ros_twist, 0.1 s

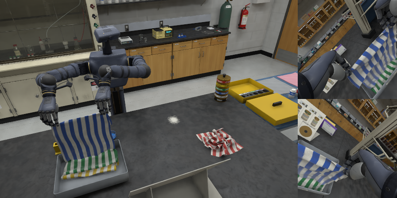R 745 -265 315, 20 0 -98, 98 4 20, 0, tips 14 37 124, 23 52 126, 4 51 126, -13 47 122, -28 49 109. L 712 -38 322, 20 -4 -98, -96 20 -20, 0, tips 14 -36 125, 18 -50 125, 5 -50 125, -13 -47 121, -28 -48 109. Base. Camera 1571 98 899, -84 12 -52, 17 98 -5

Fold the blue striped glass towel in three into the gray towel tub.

right_twist: {linear: {x: 0.060, y: 0.006, z: -0.093}, angular: {x: -0.03, y: -0.18, z: 0.00}}
right_gripper: {position: 0.000}
right_thumb: {thumb_x: 0.000, thumb_y: 0.000, thumb_z: 0.000}
right_index: {index_x: 0.000, index_y: 0.000, index_z: 0.000}
right_middle: {middle_x: 0.000, middle_y: 0.000, middle_z: 0.000}
right_ring: {ring_x: 0.000, ring_y: 0.000, ring_z: 0.000}
right_little: {little_x: 0.000, little_y: 0.000, little_z: 0.000}
left_twist: {linear: {x: 0.042, y: 0.004, z: -0.090}, angular: {x: -0.01, y: -0.16, z: 0.00}}
left_gripper: {position: 0.000}
left_thumb: {thumb_x: 0.000, thumb_y: 0.000, thumb_z: 0.000}
left_index: {index_x: 0.000, index_y: 0.000, index_z: 0.000}
left_middle: {middle_x: 0.000, middle_y: 0.000, middle_z: 0.000}
left_ring: {ring_x: 0.000, ring_y: 0.000, ring_z: 0.000}
left_little: {little_x: 0.000, little_y: 0.000, little_z: 0.000}
cmd_vel: {linear: {x: 0.000, y: 0.000}, angular: {z: 0.00}}
